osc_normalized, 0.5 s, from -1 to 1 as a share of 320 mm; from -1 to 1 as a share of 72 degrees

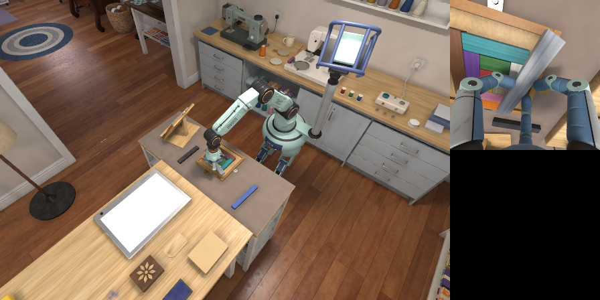R 530 -121 914, 0 0 -100, 97 -25 0, 30, tips 0 -25 134, 18 13 132, -18 13 132. Base. Camera 1125 480 2126, -47 -41 -79, -66 76 0

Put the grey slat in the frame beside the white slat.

[0.053, -0.090, -0.020, -0.001, -0.003, 0.179, 0.78, 0.000, 0.000, 0.000, 0.000, 0.000, 0.000, 0.000, 0.000, 0.000, 0.000, 0.000, 0.000]
